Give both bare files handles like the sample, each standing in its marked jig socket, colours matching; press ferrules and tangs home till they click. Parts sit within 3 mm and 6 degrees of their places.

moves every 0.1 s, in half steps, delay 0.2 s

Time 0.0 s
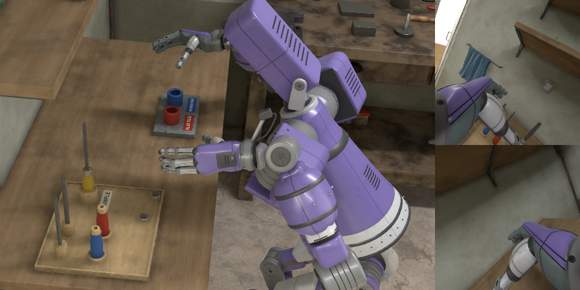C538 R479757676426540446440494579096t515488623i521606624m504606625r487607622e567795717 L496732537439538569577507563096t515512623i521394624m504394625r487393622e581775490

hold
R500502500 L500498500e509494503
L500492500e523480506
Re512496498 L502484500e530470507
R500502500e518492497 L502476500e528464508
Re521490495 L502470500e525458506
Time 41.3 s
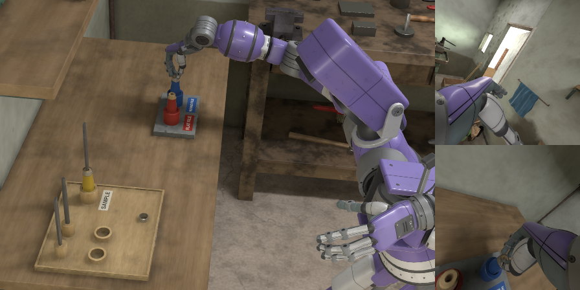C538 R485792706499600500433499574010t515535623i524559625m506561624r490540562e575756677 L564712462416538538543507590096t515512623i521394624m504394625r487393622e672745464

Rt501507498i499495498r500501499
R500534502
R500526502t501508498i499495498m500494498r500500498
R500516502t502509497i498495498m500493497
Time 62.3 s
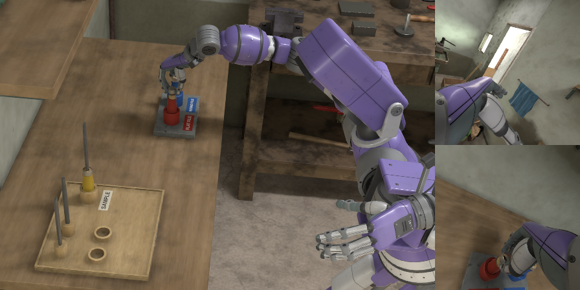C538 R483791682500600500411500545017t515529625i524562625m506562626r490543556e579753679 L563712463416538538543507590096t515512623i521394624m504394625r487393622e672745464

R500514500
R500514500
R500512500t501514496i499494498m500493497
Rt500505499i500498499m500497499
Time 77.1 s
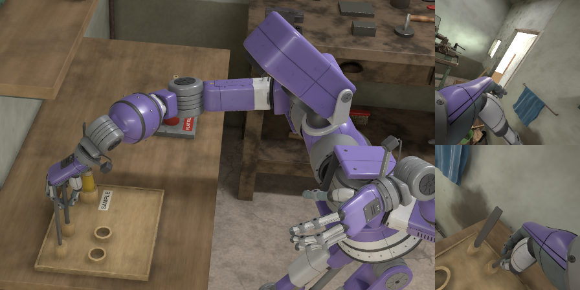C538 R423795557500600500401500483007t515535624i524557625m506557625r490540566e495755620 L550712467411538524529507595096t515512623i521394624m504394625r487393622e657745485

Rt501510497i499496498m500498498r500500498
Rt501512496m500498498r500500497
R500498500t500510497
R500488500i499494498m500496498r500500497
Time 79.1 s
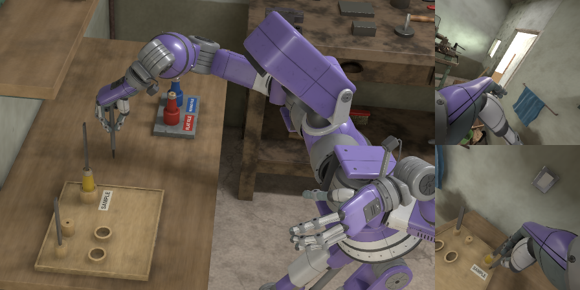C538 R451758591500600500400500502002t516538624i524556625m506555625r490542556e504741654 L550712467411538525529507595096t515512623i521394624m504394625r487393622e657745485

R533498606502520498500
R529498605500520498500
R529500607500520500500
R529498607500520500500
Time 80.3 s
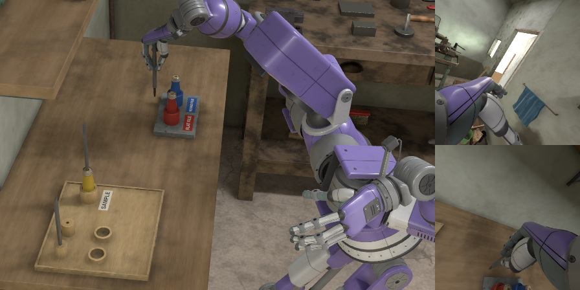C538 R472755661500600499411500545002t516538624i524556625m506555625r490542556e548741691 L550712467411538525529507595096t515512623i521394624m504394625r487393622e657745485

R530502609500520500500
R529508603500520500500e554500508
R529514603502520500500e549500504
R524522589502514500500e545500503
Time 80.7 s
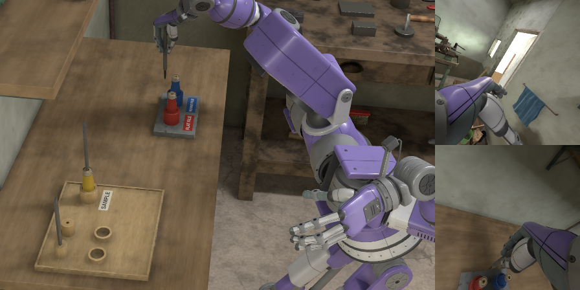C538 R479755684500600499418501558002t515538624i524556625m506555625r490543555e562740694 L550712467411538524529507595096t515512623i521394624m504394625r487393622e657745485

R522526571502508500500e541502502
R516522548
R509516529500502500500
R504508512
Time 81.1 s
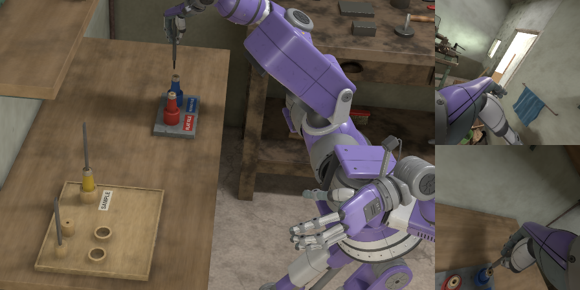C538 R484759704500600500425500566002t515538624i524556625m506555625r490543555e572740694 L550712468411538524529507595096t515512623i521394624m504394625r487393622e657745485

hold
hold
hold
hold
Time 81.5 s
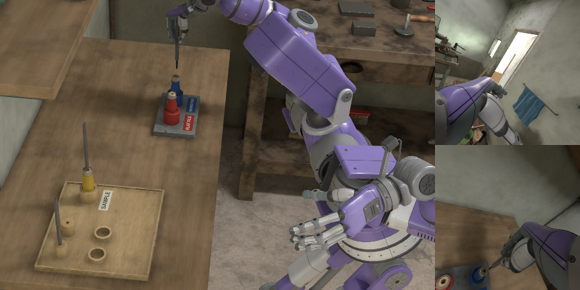C538 R486762708500600500426500567002t515538624i524556625m506555625r490543555e574740694 L550712467411538524529507595096t515512623i521394624m504394625r487393622e657745485

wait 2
R499506496
R499514494498500502500
R499520492
R499520492
R499520496
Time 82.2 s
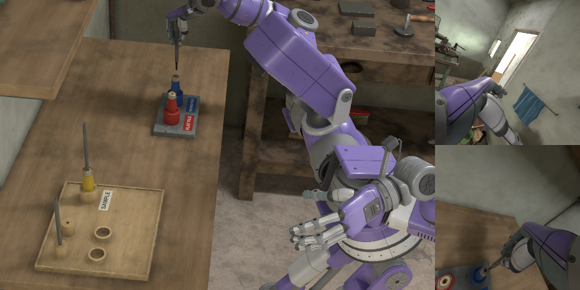C538 R485763707500600499426500567002t515538624i524556625m506555625r490543555e575740694 L550712467411538524529507595096t515512623i521394624m504394625r487393622e657745485

R500518500
R500516500
R500516500
R500514500
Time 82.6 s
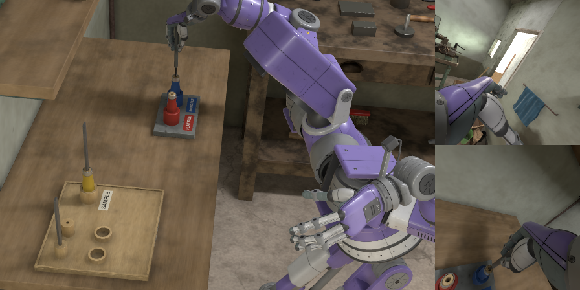C538 R485768706499600499426500567002t515538624i524556625m506555625r490543555e577740694 L550712467411538524529507595096t515512623i521394624m504394625r487393622e657745485

R500512500
hold
hold
hold
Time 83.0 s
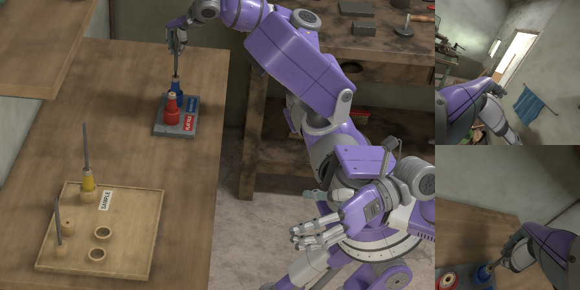C538 R485771706499600499426500567002t515538624i524556625m506555625r490543555e578739694 L550712467411538524529507595096t515512623i521394624m504394625r487393622e657745485

R500508500
R500520500
R500526500
R500528500
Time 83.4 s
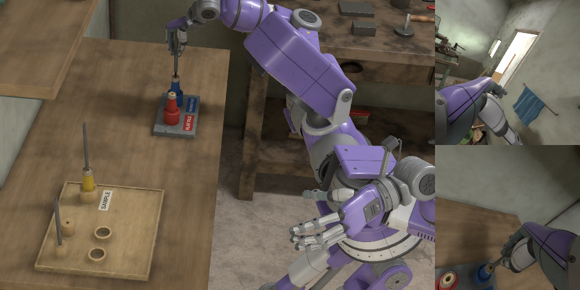C538 R485772706499600499426500567002t515538624i524556625m506555625r490543555e578739694 L550712467411538524529507595096t515512623i521394624m504394625r487393622e657745485

R500528498t502513495
R502524498
R502530500
R498534500
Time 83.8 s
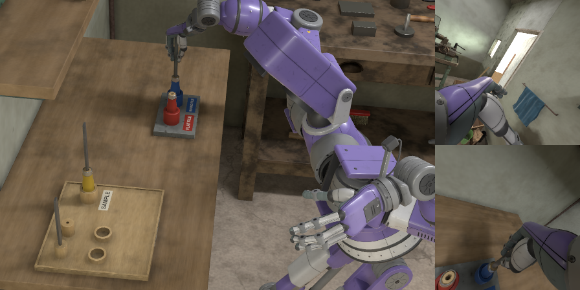C538 R485777706499600500426499567002t515538624i524555625m506555624r490543555e579739694 L550712467411538524529507595096t515512623i521394624m504394625r487393622e657745485

R498532500
hold
R500522500
R498512498
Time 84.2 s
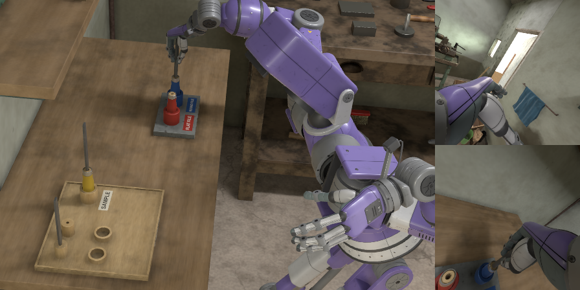C538 R485778706498600500426498567002t516537624i524554625m506554623r490543555e579739694 L551712467411538525529507595096t515512623i521394624m504394625r487393622e657745485

R498500498e496508501
R498490498
R500482500t501513496
R500478500
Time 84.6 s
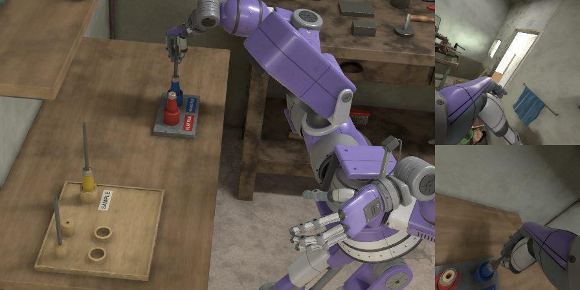C538 R485777706500600500426500567002t516538624i524555625m506554624r490543555e579739694 L550712467411538524529507595096t515512623i521394624m504394625r487393622e657745485

hold
hold
R500498498
R500498498
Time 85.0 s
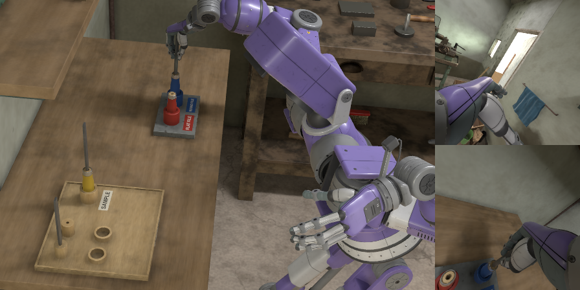C538 R485774706500600499426500567002t516538624i524555625m506554624r490543555e578740694 L550712467411538524529507595096t515512623i521394624m504394625r487393622e657745485

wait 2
R500504500
R500510500
R500512500
R498512498t500509497i499495498m500495498
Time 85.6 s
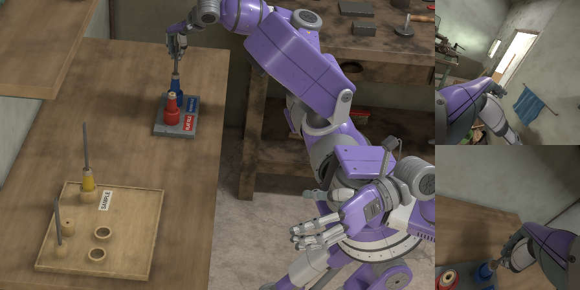C538 R485775706500600499426500567002t516538624i524555625m506554624r490543555e578740694 L550712467411538524529507595096t515512623i521394624m504394625r487393622e657745485

R498508498t500503499i500498499m500498499
R500506500t500499500i500501500m500501500
R500502500t500499500m500502500
Rt500499500i499502500m500503500
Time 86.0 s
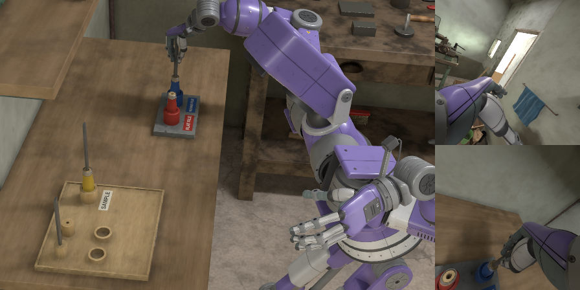C538 R485777706500600500426500567003t516537624i524556625m506554624r490543555e579739694 L550712468411538524529507595096t515512623i521394624m504394625r487393622e657745485

Rt500498500i500503500m500503500
R500502500t500494500i500507500m500506500r500499502
Rt500490500i500510500m500511501r500499505
Rt500492500r500497506
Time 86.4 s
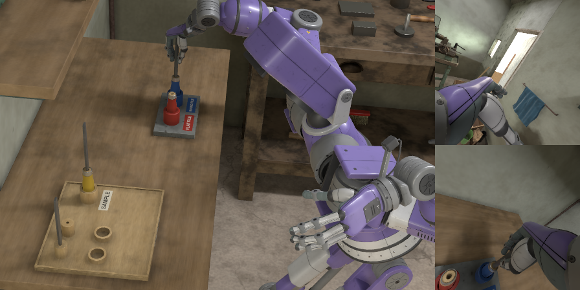C538 R485777706500600499426500567009t516535624i524559625m506558624r490543555e579739694 L550712467411538524529507595096t515512623i521394624m504394625r487393622e657745485

Rm500505501r500498507
Rr500499505
Rr500500504
hold
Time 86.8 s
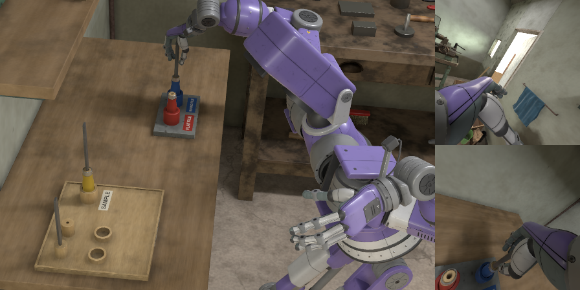C538 R485777706499600499426500567027t516526624i524568625m506568625r490540563e579739694 L550712467411538524529507595096t515512623i521394624m504394625r487393622e657745485

hold
R502490500
R502476500
R500454500
R498436500
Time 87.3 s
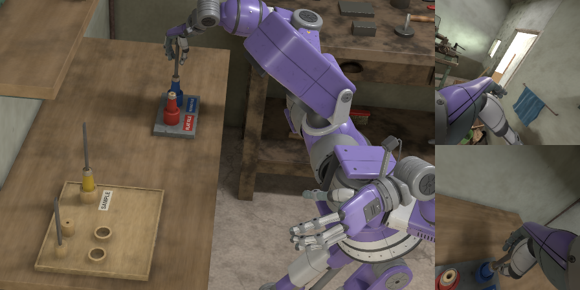C538 R485777706500600499426500567027t515526624i524568625m506568626r490540566e579739694 L550712467411538524529507595096t515512623i521394624m504394625r487393622e657745485

R500424500e476506502
R500416500
R497412496496500503500
R496414490491500508500
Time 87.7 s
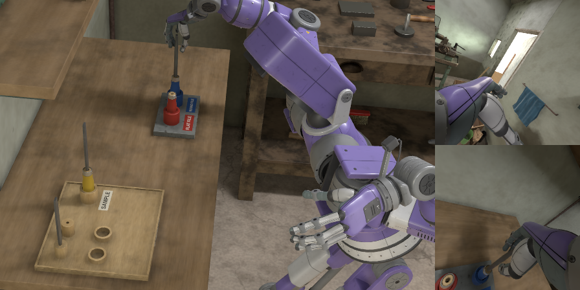C538 R485764706499600499426500567027t515526624i524568625m506568626r490540566e576740694 L550712467411538524529507595096t515512623i521394624m504394625r487393622e657745485

R489422469486502512500t500505499i500498499m500497499
R481432446482502515500t500501500i500499500m501499500
R472446426480502517500t500504499i500498500m500498499
R468458412481502519500t500508498i499496499m500496498r500500497
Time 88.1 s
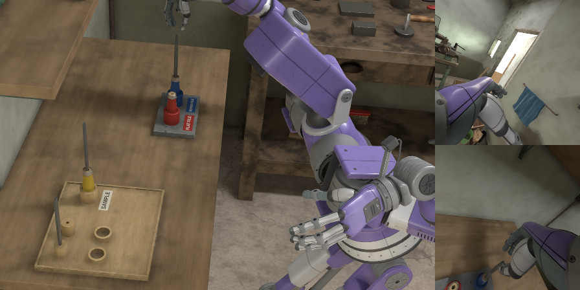C538 R484745703494600492426500567026t516527624i524567625m506567625r490540566e567739694 L550712468411538524529507595096t515512623i521394624m504394625r487393622e657745485

R467474408483502519500t499499500i500500501m500501500r500500501
R464486404480500517500i500502500r500500501
R464496402482500515500
R464504404484500515500t500498501i500501500
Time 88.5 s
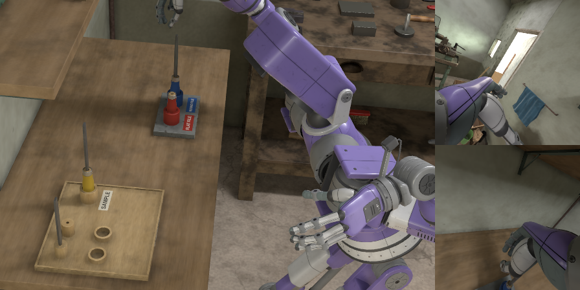C538 R477735684480596479427500569017t515532623i523564625m506564624r490540565e559739693 L550712467411538524529507595096t515512623i521394624m504394625r487393622e657745485

R464510402486498512500
R464514400486496512500
R464516402487496510500
R464518404489496508500e451504484
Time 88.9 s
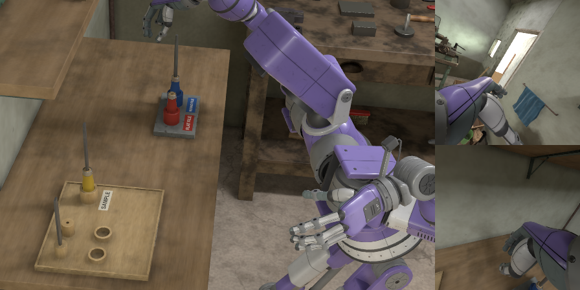C538 R469735662470590468427500568025t515527624i523567625m506567625r490540566e552740692 L550712467411538524529507595096t515512623i521394624m504394625r487393622e657745485

R462518403493494507500e444502479
R462518401495492505500e437502474
R464518400496490503500
R464516404498490502500
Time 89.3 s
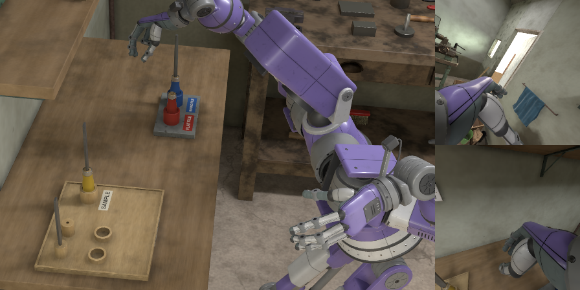C538 R461739641465585460425500566025t515527624i523567625m506567625r490540566e541741688 L550712468411538524529507595096t515512623i521394624m504394625r487393622e658745486

R462516405500490500500
R462518403502488498500
R462516401506486497500
R462514401508486497500
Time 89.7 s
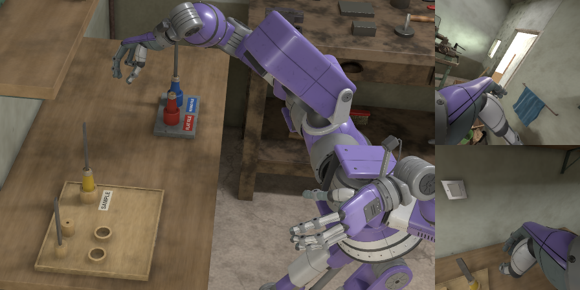C538 R452743619468584456420500560025t515527624i523567625m506567625r490540566e525742678 L550712467411538524529507595096t515512623i521394624m504394625r487393622e657745485

R462514401509484494500
R462516401513484494500
R462514401515482494500
R461514397515480494500
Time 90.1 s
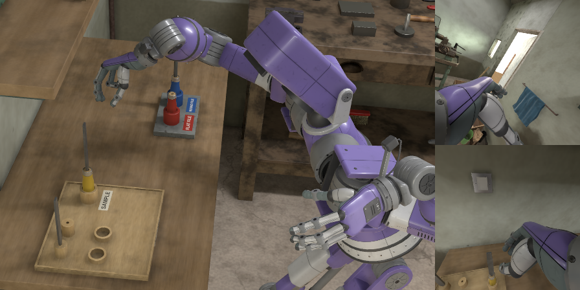C538 R444746597476587458414501550025t515527624i523567625m506567625r490540566e509742663 L550712467411538524529507595096t515512623i521394624m504394625r487393622e657745485

R462516399517480493500
R464520400521480493500
R464522400523480492500
R462526401523478494500
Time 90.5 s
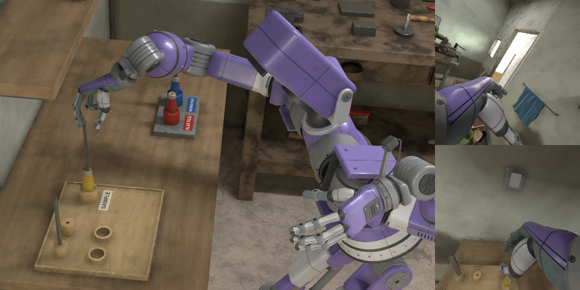C538 R436750575487593467407500538025t515527624i523567625m506567625r490540566e498739642 L550712467411538524529507595096t515512623i521394624m504394625r487393622e658745486

R464532404526478496500
R465536406526478496500
R471538422522480497500
R478540437520484499500
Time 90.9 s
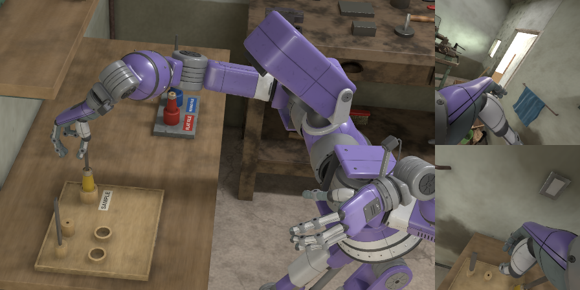C538 R429756554497599484402501522025t515527624i523567625m506567625r490540566e495734616 L550712467411539524529507595096t515512623i521394624m504394625r487393622e658745486

R486532462514490502500
R491522479508492501500
R495512493
hold
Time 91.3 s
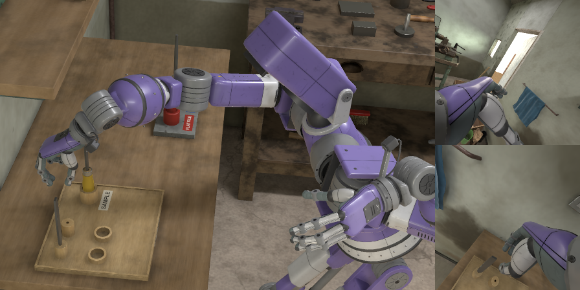C538 R424764540500600499400500510025t515527624i523567625m506567625r490540566e498733594 L550712467411538524529507595096t515512623i521394624m504394625r487393622e658745486

hold
hold
hold
hold
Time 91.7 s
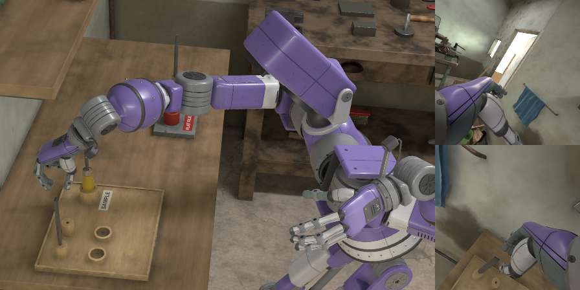C538 R424766540500600500400500508025t515527624i523567625m506567625r490540566e499733592 L550712467411538524529507595096t515512623i521394624m504394625r487393622e657745485

hold
hold
hold
R498500498
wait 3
R498506498
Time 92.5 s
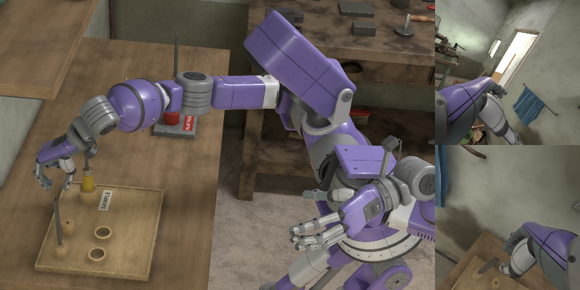C538 R423766539500600500400500508025t515527624i523567625m506567625r490540566e499733592 L550712467411538524529507595096t515512623i521394624m504394625r487393622e657745485

R493516495500498500500e503500493
R491530491500496500500e503504491
R491542491e501514492
R495558495500498500500
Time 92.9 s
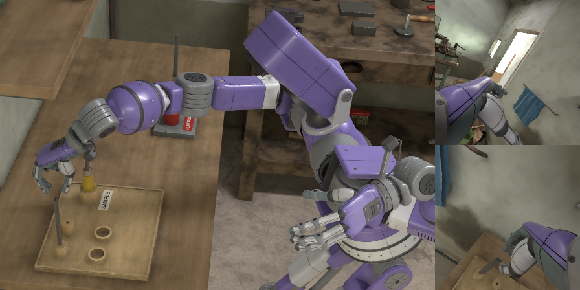C538 R422768539500600500400500507025t515527624i523567625m506567625r490540566e499733591 L550712467411538524529507595096t515512623i521394624m504394625r487393622e657745485

R498570498t500503500i500497500m500498500
R500570500t500504500i500495500m500495500
R500570502t500502500i500498500m500498500
R500558500t500505498i500498499m500498499r500500499
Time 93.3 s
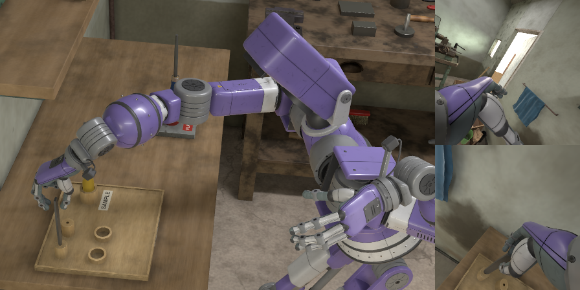C538 R421781538500600500400500506022t515529624i523565626m506566625r490540566e498739591 L550712467411538524529507595096t515512623i521394624m504394625r487393622e657745485

R500546500t500502500i500497500m500498500r500500499
R500530500t500503500i500496500m500496500r500500501
R500520500i500496501r500500501
R500508500t500503500i500495500m500496500
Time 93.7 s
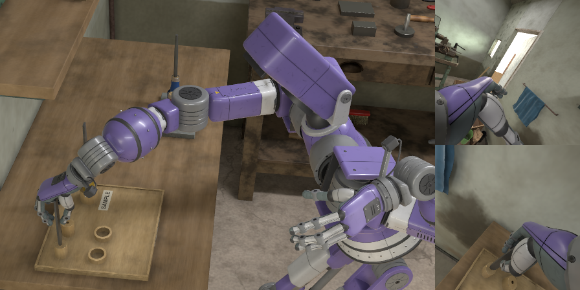C538 R421793538500600500400500506014t515533624i523562625m506562625r490540565e497745592 L550712467411538524529507595096t515512623i521394624m504394625r487393622e657745485

Rt500504500i500494500m500496500
Ri500494499m500496500
Rt500504500i500494499m500496500
Rt500500501i500497500m500496500
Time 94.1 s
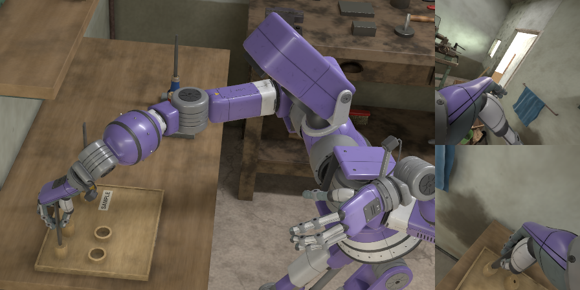C538 R421795538500600500400500506005t515536624i524555626m506557625r490540566e497746593 L550712467411538524529507595096t515512623i521394624m504394625r487393622e657745485

Rt500501500i500499500m500500499
Rt501507498i499498499m500499499r500500499
Rt501513495i499496498m500497498r500500497
Rt502515494i498494497m499494497
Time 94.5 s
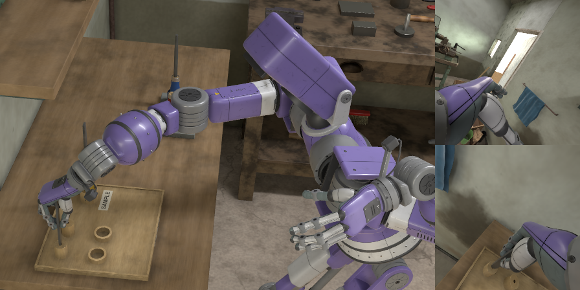C538 R421795538500600500400500506003t515536625i524553626m506555625r490540566e497746593 L550712467411538524529507595096t515512623i521394624m504394625r487393622e657745485

Ri498493497r500500497
R500498500i498492497m499493497r500500497
R500490500r500500497
R500476500m500494498r500500497
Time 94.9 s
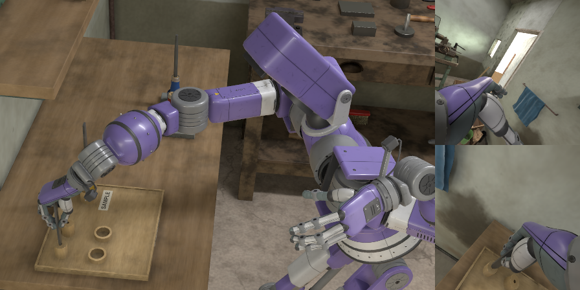C538 R421795538500600500400500506000t515539624i523553625m506555624r490540563e497747593 L550712467411538524529507595096t515512623i521394624m504394625r487393622e657746485

R500458500
R500442502r500501497
R505430507
R511422518
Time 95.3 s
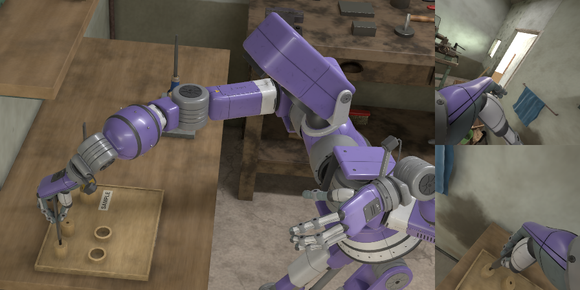C538 R421788538500600500400500506000t515538624i523553625m506554625r490540559e497744593 L550712467411538524529507595096t515512623i521394624m504394625r487393622e657745485

R523424541r500501498
R536432561
R543446576
R548456583500502500500e497488608
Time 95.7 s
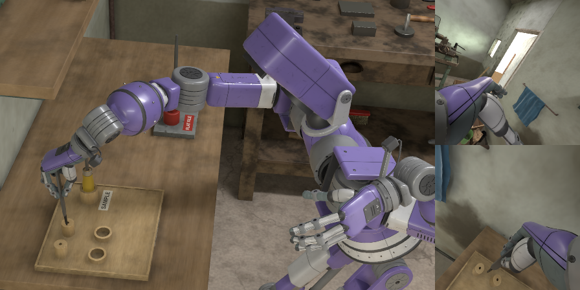C538 R425772544500600500400500506000t515538624i523553625m506554625r490542557e496736600 L550712467411538524529507595096t515512623i521394624m504394625r487393622e657746485

R550464585
R548470587
R547476592
R548478596502502498500
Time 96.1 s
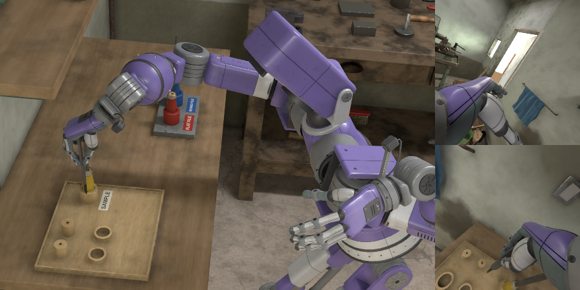C538 R435763562499600500400499507000t515538624i523553625m506554625r490542556e495732624 L550712467411538525529507595096t515512623i521394624m504394625r487393622e657745485

R545482594
R543486594500502498500
R542490599
R540492601
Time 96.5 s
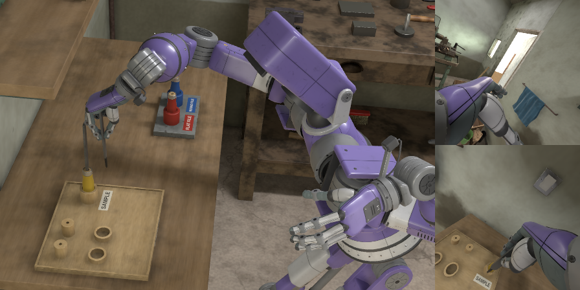C538 R446758582499600500400499508000t515538624i523553625m506554625r490542556e500731645 L550712467411538525529507595096t515512623i521394624m504394625r487393622e657745485

R538494601502502500500
R538494599
R536496598
R536496598500502498500
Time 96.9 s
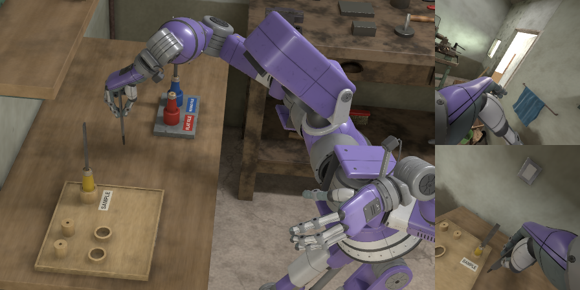C538 R454756604498600500400498509000t515538624i523553625m506554625r490542556e511733664 L550712467411538525529507595096t515512623i521394624m504394625r487393622e657745485

R534494598t501513496r500501500
R534494600
R534494598500502500500
R534494598
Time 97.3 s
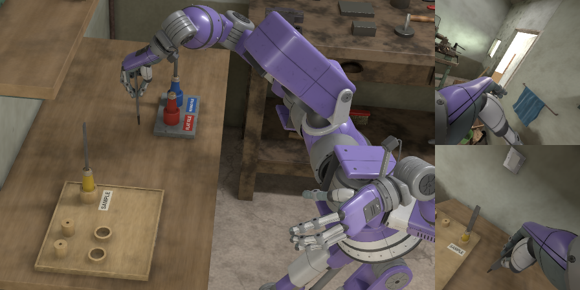C538 R462755626499600500401499510000t515538624i523553625m506554625r490543556e526736679 L550712467411538525529507595096t515512623i521394624m504394625r487393622e657745485

R537494602
R534494598
R534498600500502500500
R534502600
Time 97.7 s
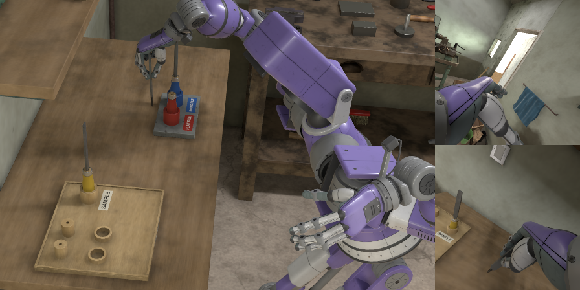C538 R470754648498600500401498511000t515538624i523553625m506554625r490543556e544739689 L550712467411538525529507595096t515512623i521394624m504394625r487393622e657745485

R534508598
R533514594502502500500e569516511
R529522580e558520507
R523526567
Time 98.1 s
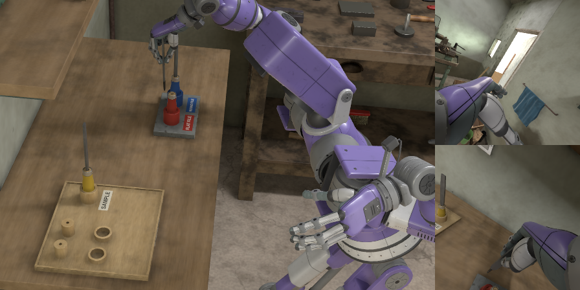C538 R478755670498600500401498512000t515538624i523553625m506554625r490543556e562742694 L550712467411538524529507595096t515512623i521394624m504394625r487393622e657745485

R515524544500502500500
R510518523
R504508510
hold
